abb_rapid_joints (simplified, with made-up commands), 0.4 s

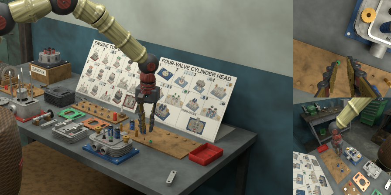R joints -14 35 28 71 1 45 -58, 693 164 90, 0 1 -100, -95 32 0, 22. Torso joints 252. Base. Camera 596 -1530 929, 5 92 -38, 100 -4 3
MoveAbsJ [-13.6,35.1,28.0,70.9,0.6,45.3,-58.2], v10, fine, tool0;
g_MoveTo 22.0;
Set_torso [252.0];
Set_base [0.0,0.0,0.0];

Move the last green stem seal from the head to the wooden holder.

MoveAbsJ [-11.7,20.2,32.1,85.3,0.7,42.1,-60.1], v300, fine, tool0;
Set_base [0.2,0.0,0.0];
